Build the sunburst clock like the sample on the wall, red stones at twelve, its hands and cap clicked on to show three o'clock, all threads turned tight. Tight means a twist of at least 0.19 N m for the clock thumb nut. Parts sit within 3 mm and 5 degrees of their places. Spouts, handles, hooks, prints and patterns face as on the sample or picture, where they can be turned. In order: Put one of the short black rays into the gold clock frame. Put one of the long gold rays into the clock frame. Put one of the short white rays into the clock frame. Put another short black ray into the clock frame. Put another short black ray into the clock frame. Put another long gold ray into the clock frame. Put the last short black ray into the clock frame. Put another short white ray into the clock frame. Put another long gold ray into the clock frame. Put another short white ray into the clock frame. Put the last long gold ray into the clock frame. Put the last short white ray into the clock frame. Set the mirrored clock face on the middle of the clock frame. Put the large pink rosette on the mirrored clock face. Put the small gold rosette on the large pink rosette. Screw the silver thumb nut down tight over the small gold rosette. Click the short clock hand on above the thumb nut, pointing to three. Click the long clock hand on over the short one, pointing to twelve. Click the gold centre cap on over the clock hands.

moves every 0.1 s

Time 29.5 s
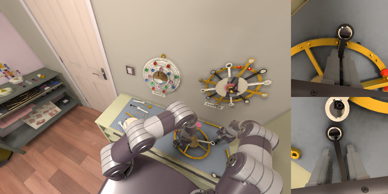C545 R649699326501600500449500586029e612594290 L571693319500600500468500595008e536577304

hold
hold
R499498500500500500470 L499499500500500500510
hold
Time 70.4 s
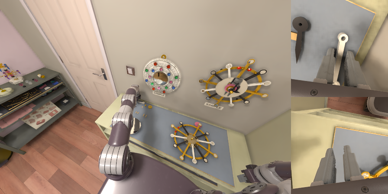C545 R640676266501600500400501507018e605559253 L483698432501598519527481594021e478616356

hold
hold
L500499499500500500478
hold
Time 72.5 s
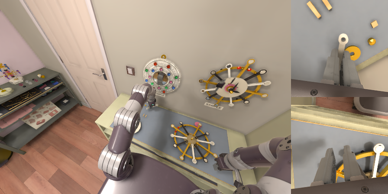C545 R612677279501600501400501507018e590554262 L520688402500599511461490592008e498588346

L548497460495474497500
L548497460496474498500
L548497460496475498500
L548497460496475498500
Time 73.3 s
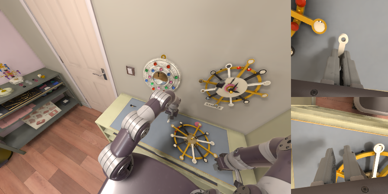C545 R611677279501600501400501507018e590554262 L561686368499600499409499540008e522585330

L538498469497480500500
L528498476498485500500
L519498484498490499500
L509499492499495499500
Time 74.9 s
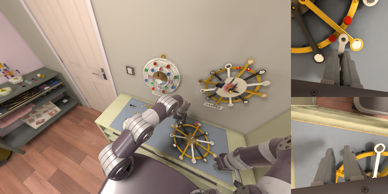C545 R612676279501600501400501507018e592554261 L573686358500600496402501521008e531588324

B500456500
B500450500
B500450500
B500458500
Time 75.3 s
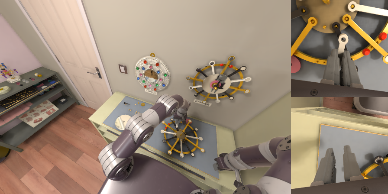C545 R611677279500600501400500507018e588554263 L571686359499600496402500521008e528588325

B500472500
B499488500
hold
hold
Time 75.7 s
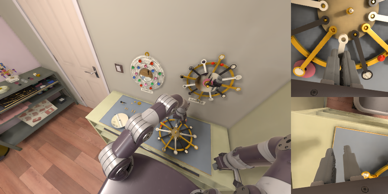C545 R610676280501600501400501507018e588554262 L571686359500600496402500521008e528587325

hold
hold
hold
hold
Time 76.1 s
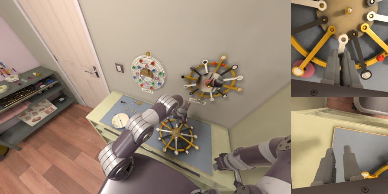C545 R611677279501600501400501507018e589554262 L572686359499600496402500521008e529588325

hold
hold
hold
L499504500500500498500
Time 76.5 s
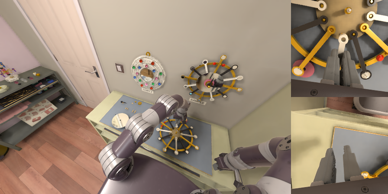C545 R611676279501600501400501507018e590554262 L572686359500600496402500521008e529588325

L499509501500499496500
L498511500
L498511499
L499509499500500499500
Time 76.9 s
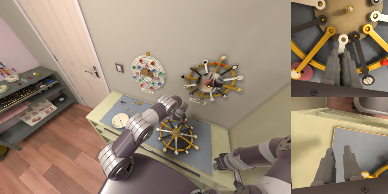C545 R611676279501600501400501507018e590554262 L572690359503600496402504520008e529590326

L499507500
L499505500
R498499500500500500540 L499504500
R493499503500503500540 L499503499
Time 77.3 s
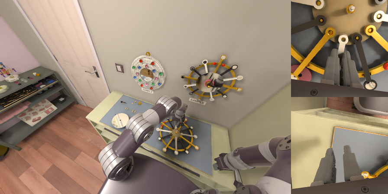C545 R611677279501600501400501507024e590554262 L572693359504600496402504520008e529592326

R487500506501506501540 L499501499500500500510
R480501511501510502520
R473502515501514503500 L499499500
R465502520501518504500
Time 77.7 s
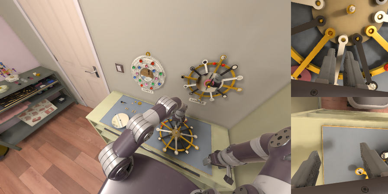C545 R603677284498600502402498522074e586554265 L572694359503600496402504520018e529592326

R459502524501520505500 L498497500
R455502526501522506500 L498490499
R453502527501524507500 L495483499499499500500
R453502528501524507500 L480483500499493498500
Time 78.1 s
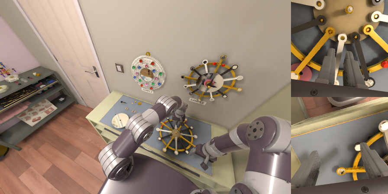C545 R582679297491599504418490556074e576556275 L570689359504600495402505519018e526586326

R453502528501523507500 L462487501498487497500
R453502528500523507500 L447492501497482496500
R453502528500524507500 L439495502496479496540
R453502529499524508500 L436497502495477496540
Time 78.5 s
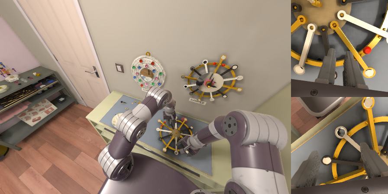C545 R565681307485599508439485578074e569558280 L551686360511599494401511495024e515577328

R453502529499523508500 L436498501494477496540
R453502529499523508500 L435498501493478497520
R454501528498523509500 L436498501493478497500
R454501528497523509500 L436499501493478497500
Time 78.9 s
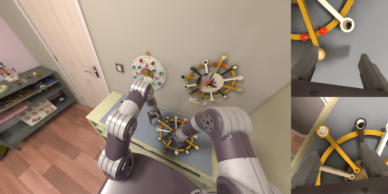C545 R545682319477597511471483594074e559562287 L524686361520597490409515461074e497571333

R454502528497523509500 L436499501493478497500
R454502528497523509500 L436499501492478498500
R454501528496523509500 L437498501491479498500
R455501528496522509500 L437499501491479498500
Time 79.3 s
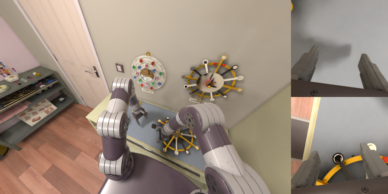C545 R526684331470594514507488599074e549566294 L496685362529595486428512432074e477570336

R457501527496521509500 L437499501491479498500
R462501524496519508500 L442499500491481499500
R468500520497516507500 L450498500492484499500
R476499515498512506500 L462498500493487499500
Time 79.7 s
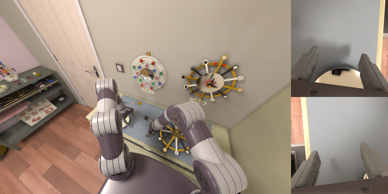C545 R509685341465592517535496594074e541571298 L472685363537592484450505413074e459573337

R484499510499508504500 L474499500495491500500
R493499505499504503500 L487499500
L496499499499499501500
L500499499
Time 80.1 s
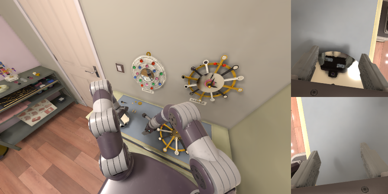C545 R505685345462591518542500591074e539573300 L464685363538591482458500409074e454574337

hold
hold
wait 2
R501499498
hold
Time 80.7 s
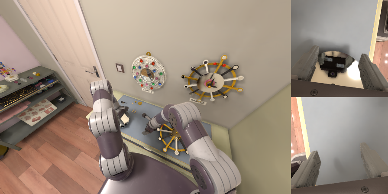C545 R505685344462591518542500591074e539573300 L464685363538591482458500409074e454575337

hold
hold
B500503500
B500514500
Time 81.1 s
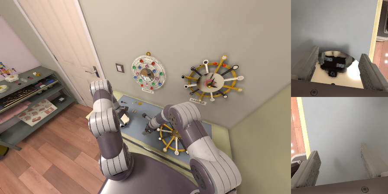C545 R504685345462591518542500591074e539573300 L464685363538591482458500409074e454575337

R500500499 B500528500
B500541500
R496500501500500499500 B501550500
B501554500
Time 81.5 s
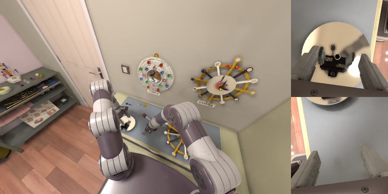C545 R505685345462591518542499591074e542573298 L464685363538591482458500409074e456575336

B500553500
B500546501
B500536501
B500523500
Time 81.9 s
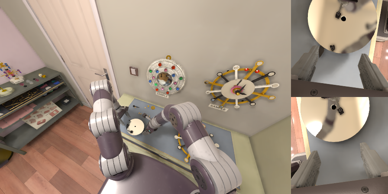C545 R506685344462591518542499591074e542573298 L465685363538591482458500409074e457574336

hold
hold
hold
hold
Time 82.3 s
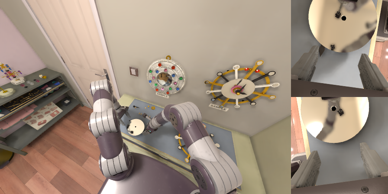C545 R505685345462591518542500591074e538573300 L464684363538591482458500409074e453574337

hold
hold
hold
hold
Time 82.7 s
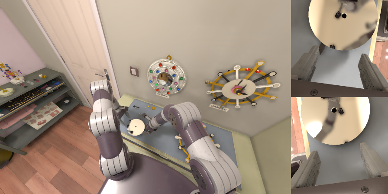C545 R505685344462591518542499591074e539573299 L464685363538591482458500409074e454575337

hold
hold
R497505499500502500500 L501505501500502500500
R493511499501505500500 L502511504500505500500
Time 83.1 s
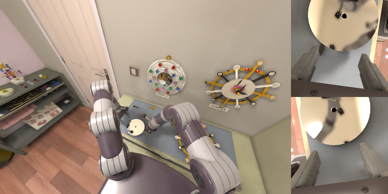C545 R504687345462591519544499590074e539574300 L465687364538591481456500410074e454575338

R493516498501507500500 L503515505501507500500
R495518496500507500500 L505518503501507500500
R497517495500507500500 L505517502500507500500
R498515495501506500500 L504515502500506500500
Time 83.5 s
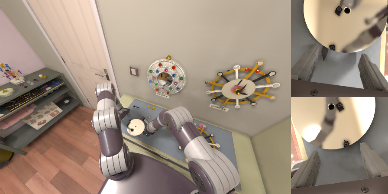C545 R502695343465591523553499585074e535580299 L466694366536591477446500416074e455583342

R497511497 L504511500
R497507499500501500500 L504507497501501500500
R497503501 L504502497
R497500502 L504500497
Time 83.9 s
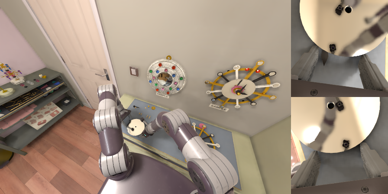C545 R500697344465591524555499584074e534584299 L468697365535591477445501417074e456586344

R497499501 L504499497
R498499500 L503499497
R499499500
hold
